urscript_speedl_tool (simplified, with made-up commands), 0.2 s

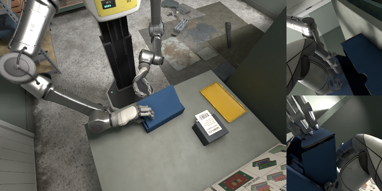R -7 663 272, 70 72 3, 68 -67 29, 45, tips 14 21 133, 24 82 135, 7 81 135, -11 82 131. L -2 649 389, 49 19 -85, 87 0 50, 12, tips 16 -36 134, 25 -64 135, 7 -64 135, -11 -66 131. Base. Camera 766, -3 86 51, 100 3 0

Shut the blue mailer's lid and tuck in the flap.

right: speedl(in_tool([0.004, -0.002, 0.005, 0.14, 0.01, -0.17]), a=5)
right: rq_move(152)
right: set_thumb([0.010, 0.085, -0.001])
right: set_index([-0.003, -0.013, -0.003])
right: set_middle([0.000, -0.008, 0.001])
right: set_ring([0.000, -0.020, 0.000])
left: speedl(in_tool([0.022, -0.002, 0.007, 0.00, -0.15, -0.02]), a=5)
left: rq_move(224)
left: set_thumb([0.000, 0.000, 0.000])
left: set_index([-0.001, -0.005, 0.005])
left: set_middle([0.000, 0.000, 0.000])
left: set_ring([0.000, 0.000, 0.000])
set_base([0.000, 0.000, 0.00])
